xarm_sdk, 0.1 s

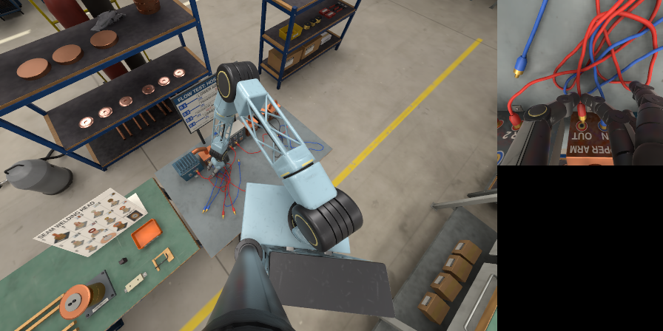R 443 449 60, 11 10 -99, -68 73 0, 0, tips 0 -12 176, 30 95 176, 0 10 179, -30 95 176. Base. Head 5 68. Camera -3 209 1181, 38 4 -92, 10 -100 0
arm.set_servo_cartesian([443.2, 448.9, 59.8, -179.9, 8.7, -137.0])
arm.set_gripper_position(0)
arm.move_thumb(0.0, -12.3, 176.3)
arm.move_index(30.3, 94.6, 176.2)
arm.move_middle(0.0, 10.4, 179.1)
arm.move_ring(-30.3, 94.5, 176.1)
base.move(0.0, 0.0, 0.0)
head.move(5.5, 67.5)

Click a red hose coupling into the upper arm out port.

arm.set_servo_cartesian([442.3, 448.1, 59.6, -179.9, 8.7, -137.0])
arm.set_gripper_position(2)
arm.move_thumb(0.0, 10.2, 164.8)
arm.move_index(30.3, 94.9, 176.7)
arm.move_middle(0.0, -23.6, 159.7)
base.move(0.1, 0.0, 0.0)
head.move(5.3, 67.5)
